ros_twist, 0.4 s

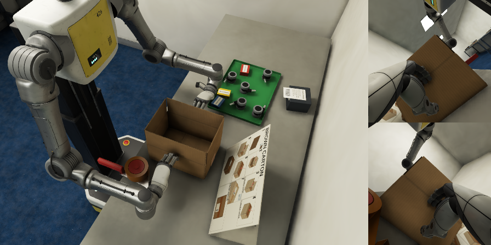R 451 -142 878, 8 74 -67, -4 67 74, 62, tips 12 13 134, 24 91 135, 6 91 136, -11 89 131. L 459 145 877, 3 -75 -66, 8 66 -74, 64, tips 12 -13 134, 25 -93 135, 7 -92 136, -11 -89 131. Base. Camera 749 -663 1992, -24 55 -80, 92 39 -1

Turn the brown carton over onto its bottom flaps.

right_twist: {linear: {x: 0.000, y: 0.001, z: -0.001}, angular: {x: 0.01, y: -0.01, z: 0.01}}
right_gripper: {position: 0.066}
right_thumb: {thumb_x: 0.000, thumb_y: 0.000, thumb_z: 0.000}
right_index: {index_x: 0.002, index_y: -0.003, index_z: 0.001}
right_middle: {middle_x: 0.000, middle_y: -0.003, middle_z: 0.000}
right_ring: {ring_x: 0.000, ring_y: 0.000, ring_z: 0.000}
left_twist: {linear: {x: 0.001, y: -0.001, z: 0.001}, angular: {x: -0.01, y: 0.00, z: 0.01}}
left_gripper: {position: 0.066}
left_thumb: {thumb_x: 0.000, thumb_y: 0.000, thumb_z: 0.000}
left_index: {index_x: 0.002, index_y: 0.010, index_z: 0.002}
left_middle: {middle_x: -0.003, middle_y: 0.007, middle_z: -0.001}
left_ring: {ring_x: 0.000, ring_y: 0.000, ring_z: 0.000}
cmd_vel: {linear: {x: 0.000, y: 0.000}, angular: {z: 0.000}}
